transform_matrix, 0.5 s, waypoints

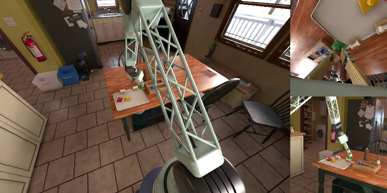R 893 -111 119, 31 -36 -88, 76 65 0, 22. Camera 56 180 838, 65 -26 -71, -37 -93 0
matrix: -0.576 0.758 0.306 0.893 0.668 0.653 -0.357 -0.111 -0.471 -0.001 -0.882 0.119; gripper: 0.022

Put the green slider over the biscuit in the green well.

matrix: -0.862 0.259 0.435 0.924 0.246 0.965 -0.088 -0.176 -0.443 0.031 -0.896 0.131; gripper: 0.020
